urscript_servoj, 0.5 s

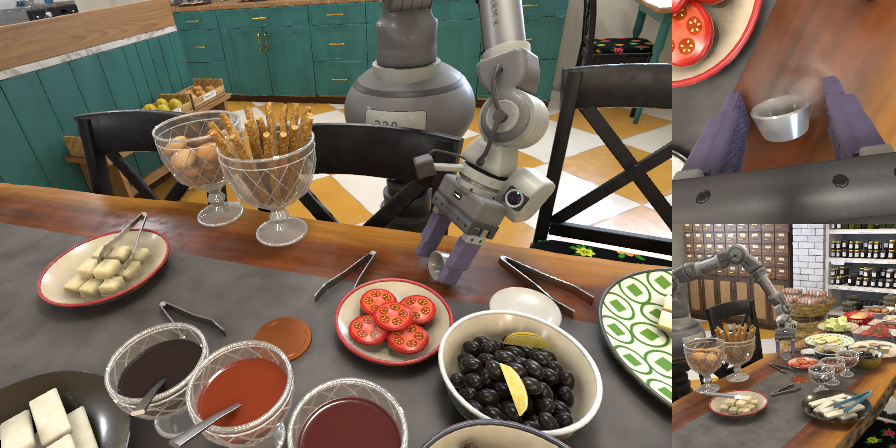R joints -27 63 -2 84 -43 36 -65, 589 165 27, 26 -35 -90, -80 -60 0, 60. Torso joints 130. Camera 1101 221 427, -78 -33 -54, -34 94 -8
servoj([-0.4745, 1.0978, -0.0340, 1.4657, -0.7528, 0.6315, -1.1307])
rq_move(93)
set_torso([0.130])

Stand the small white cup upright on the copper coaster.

servoj([-0.0882, 1.1330, 0.3409, 1.3611, -0.5260, 0.7284, -1.5761])
